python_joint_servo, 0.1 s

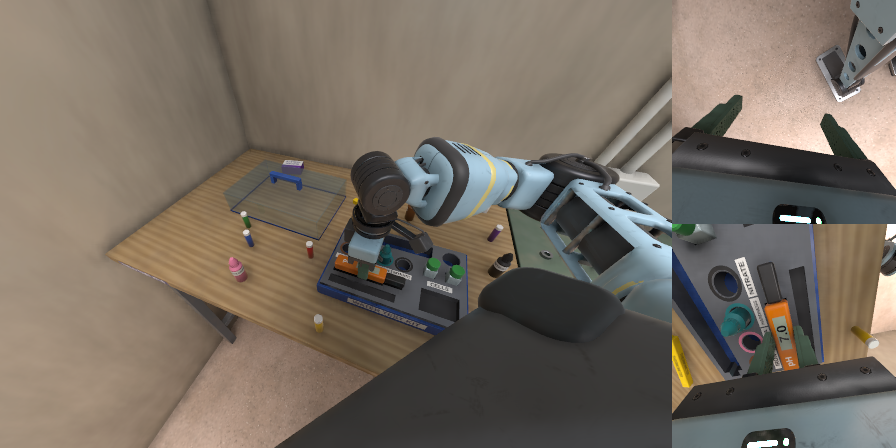R joints 105 54 -76 128 85 -97 33, 403 -220 873, -1 0 -100, -64 77 1, 27. L joints -16 8 -5 66 -55 0 -157, 1 290 350, 33 -2 -94, -63 -75 -21, 110. Torso joints 366. Base. Camera 200 -39 1269, 62 -33 -71, -48 -88 0
right.servo_j([1.829, 0.936, -1.322, 2.235, 1.476, -1.695, 0.579])
right.gripper.move(0.027)
left.servo_j([-0.274, 0.143, -0.092, 1.147, -0.961, -0.003, -2.734])
left.gripper.move(0.110)
torso.move(0.366)
base.move(0.000, 0.000, 0.000)

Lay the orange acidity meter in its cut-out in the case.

right.servo_j([1.829, 0.933, -1.322, 2.229, 1.476, -1.696, 0.575])
right.gripper.move(0.022)
